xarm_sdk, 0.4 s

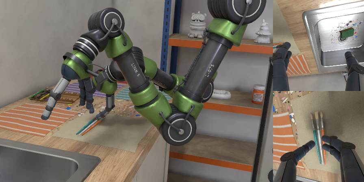R 501 187 960, 29 -9 -95, -96 3 -29, 16, tips 0 -17 145, 12 16 147, -12 16 146. L 458 460 1064, 25 0 -97, 22 97 6, 126, tips 0 75 145, 12 -74 147, -12 -74 147. Base. Camera 68 1146 1330, 28 -92 -27, -95 -30 5
right.set_servo_cartesian([501.0, 187.3, 959.7, -163.0, -4.4, -93.3])
right.set_gripper_position(105)
right.move_thumb(0.0, -17.0, 145.3)
right.move_index(11.5, 15.7, 146.8)
right.move_middle(-11.5, 15.9, 146.3)
left.set_servo_cartesian([457.8, 460.1, 1063.6, 176.5, 14.1, 166.5])
left.set_gripper_position(850)
left.move_thumb(0.0, 75.2, 145.4)
left.move_index(11.5, -74.1, 146.5)
left.move_middle(-11.5, -74.1, 146.5)
base.move(0.0, 0.0, 0.0)

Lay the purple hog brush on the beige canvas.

right.set_servo_cartesian([540.6, 148.6, 978.4, -163.0, -4.4, -93.3])
right.set_gripper_position(107)
right.move_thumb(0.0, -16.4, 145.2)
right.move_index(11.5, 15.0, 146.9)
right.move_middle(-11.5, 16.0, 146.2)
left.set_servo_cartesian([458.0, 460.0, 1063.5, 176.5, 14.1, 166.5])
base.move(-0.2, 0.0, 0.0)
